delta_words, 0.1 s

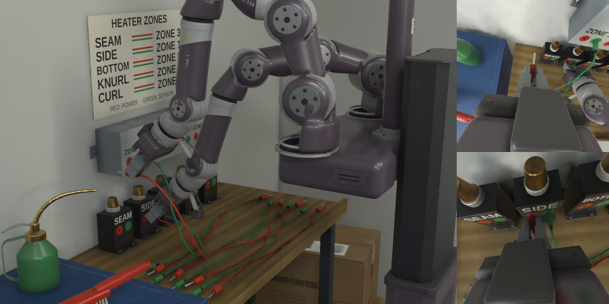R -204 611 1618, -61 72 35, 49 -1 87, 13. L -216 420 1409, -59 72 36, 52 -1 85, 13. Base. Camera 680, 0 26 97, 100 1 0

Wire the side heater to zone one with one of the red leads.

R left 13 up 2 away 8 tipaway 1 tipleft 1 close 13 L left 1 away 1 tipaway 0 close 13
